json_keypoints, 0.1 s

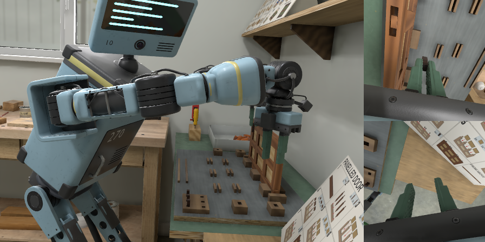R 646 -178 270, 0 0 -100, 82 -57 0, 35. L 522 338 259, 0 -1 -100, -94 -35 0, 9. Base. Camera 700 -1040 504, -33 93 -18, 94 35 6
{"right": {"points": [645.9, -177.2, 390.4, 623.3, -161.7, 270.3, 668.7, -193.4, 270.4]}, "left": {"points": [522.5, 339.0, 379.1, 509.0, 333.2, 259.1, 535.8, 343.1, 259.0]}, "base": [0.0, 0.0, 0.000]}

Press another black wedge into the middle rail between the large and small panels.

{"right": {"points": [646.0, -177.1, 390.8, 623.3, -161.7, 270.7, 668.6, -193.4, 270.9]}, "left": {"points": [532.1, 384.4, 398.4, 522.7, 380.9, 278.4, 541.5, 387.8, 278.4]}}
